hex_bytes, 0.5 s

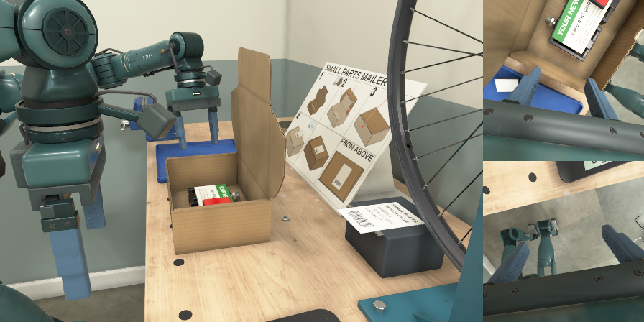R -159 214 317, 0 100 0, 24 0 -97, 110. L -97 252 784, 11 97 -20, -88 1 -48, 66. Base. Camera 373, 0 36 93, 100 0 0

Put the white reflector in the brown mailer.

8008008008008008000004BE43A80788B99862465E800800800
